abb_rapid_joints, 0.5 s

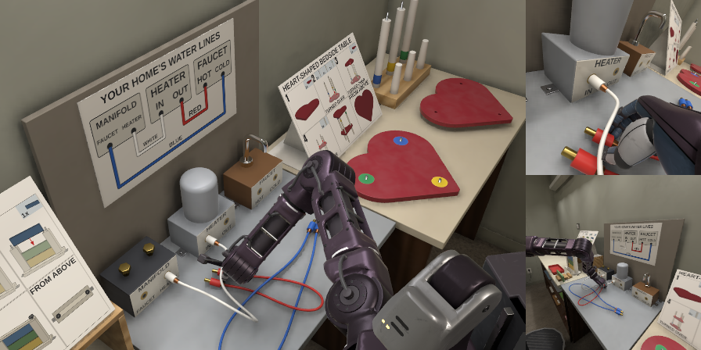R joints 58 99 -104 113 32 -71 166, 254 -551 15, 31 -15 -94, -43 -90 0, 17, tips 12 24 104, 20 52 105, 5 54 105, -8 34 56, -18 33 50. Torso joints 589. Base. Camera 300 303 1056, -12 -75 -65, -99 15 0
MoveAbsJ [58.1,98.5,-104.3,113.5,32.4,-70.6,165.7], vmax, fine, tool0;
g_MoveTo 16.6;
Set_thumb [12.3,23.9,104.3];
Set_index [19.6,52.4,104.9];
Set_middle [5.2,53.8,104.8];
Set_ring [-8.2,33.9,55.7];
Set_little [-18.0,32.8,50.3];
Set_torso [589.2];
Set_base [0.0,0.0,0.0];

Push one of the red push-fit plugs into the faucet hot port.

MoveAbsJ [58.0,98.4,-104.4,113.3,32.4,-70.3,165.7], vmax, fine, tool0;
g_MoveTo 0.0;
Set_thumb [13.6,34.1,102.0];
Set_index [19.1,47.7,104.5];
Set_middle [5.2,48.7,104.8];
Set_ring [-8.3,34.0,55.2];
Set_little [-17.8,32.5,50.0];
Set_base [0.1,0.0,0.0];
